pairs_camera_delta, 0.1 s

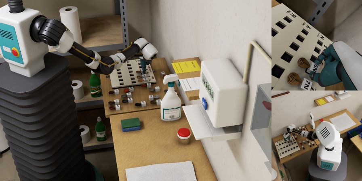R 47 -126 2286, 0 78 63, -16 -62 77, 7, tips 15 32 124, 15 64 125, 7 45 62, -10 43 56, -22 42 51. Base. Camera 2092, -5 -81 -58

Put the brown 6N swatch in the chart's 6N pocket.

position x=+1 y=+4 z=+4 rotation rx=+0.2 ry=+0.9 rz=+1.3 grip=-7 thumb thumb_x=+1 thumb_y=+13 thumb_z=-4 index index_x=+2 index_y=-14 index_z=-4 middle middle_x=+0 middle_y=+0 middle_z=+0 ring ring_x=+0 ring_y=-1 ring_z=+0 little little_x=+0 little_y=+0 little_z=+0 | base forward=+0 left=+0 turn_left=+0.0
